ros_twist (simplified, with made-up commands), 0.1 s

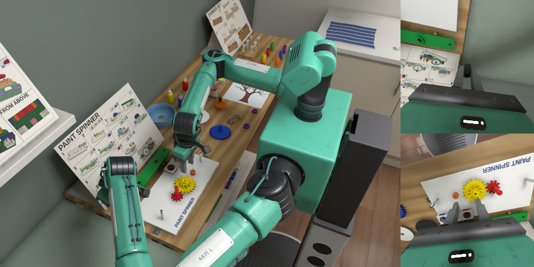R 417 84 110, 1 0 -100, 6 100 0, 41. L 555 360 155, 39 0 -92, -1 100 0, 17. Base. Camera 5 812 1050, 32 -66 -68, -90 -44 0

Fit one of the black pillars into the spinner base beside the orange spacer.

right_twist: {linear: {x: 0.010, y: -0.234, z: 0.034}, angular: {x: -0.01, y: 0.03, z: -0.23}}
right_gripper: {position: 0.032}
left_twist: {linear: {x: 0.000, y: -0.003, z: 0.001}, angular: {x: 0.00, y: 0.00, z: 0.00}}
left_gripper: {position: 0.000}
cmd_vel: {linear: {x: 0.000, y: 0.000}, angular: {z: 0.00}}
